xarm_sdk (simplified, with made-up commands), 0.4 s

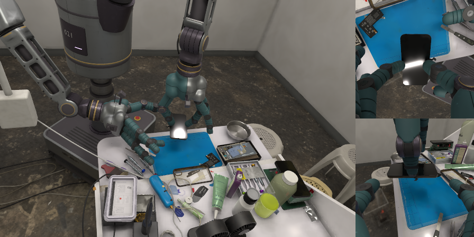R 285 572 89, -49 85 -17, 87 50 0, 168, tips 0 -100 232, 37 164 207, 0 97 235, -37 164 207. L 239 640 118, 1 5 -100, 50 -87 -4, 41, tips 0 34 232, 37 -124 232, 0 -35 234, -37 -124 232. Camera 922 879 789, -69 -25 -67, -47 87 16
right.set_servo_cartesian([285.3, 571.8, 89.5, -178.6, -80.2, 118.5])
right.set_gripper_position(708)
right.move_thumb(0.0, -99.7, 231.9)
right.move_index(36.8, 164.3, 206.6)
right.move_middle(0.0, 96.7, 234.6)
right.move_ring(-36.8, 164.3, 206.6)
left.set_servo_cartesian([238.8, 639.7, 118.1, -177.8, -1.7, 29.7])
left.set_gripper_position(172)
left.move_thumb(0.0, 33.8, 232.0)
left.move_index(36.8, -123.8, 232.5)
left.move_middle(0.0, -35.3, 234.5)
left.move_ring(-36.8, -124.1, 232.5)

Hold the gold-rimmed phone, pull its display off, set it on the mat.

right.set_servo_cartesian([251.3, 619.5, 86.1, -178.5, -80.2, 118.4])
right.set_gripper_position(661)
right.move_thumb(0.0, -93.6, 232.3)
right.move_index(36.9, 161.6, 209.2)
right.move_middle(0.0, 88.2, 235.1)
right.move_ring(-36.9, 161.6, 209.2)
left.set_servo_cartesian([238.7, 640.4, 118.3, -177.8, -1.7, 29.7])
left.set_gripper_position(107)
left.move_thumb(0.0, 26.3, 229.5)
left.move_index(36.9, -123.7, 232.5)
left.move_middle(0.0, -25.1, 231.4)
left.move_ring(-36.9, -123.8, 232.6)
